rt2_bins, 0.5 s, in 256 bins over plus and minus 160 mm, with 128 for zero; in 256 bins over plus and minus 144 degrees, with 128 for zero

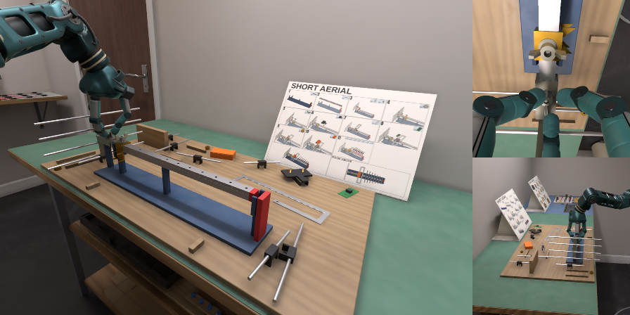R 511 237 138, 0 17 -99, -90 44 8, 21, tips 0 -16 153, 13 8 153, -21 12 156. Base. Camera 209 -362 315, 78 50 -38, 56 -83 5

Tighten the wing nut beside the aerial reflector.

0 128 129 127 126 130 111 247 128 129 127 128 128 128 133 126 125 128 128 128
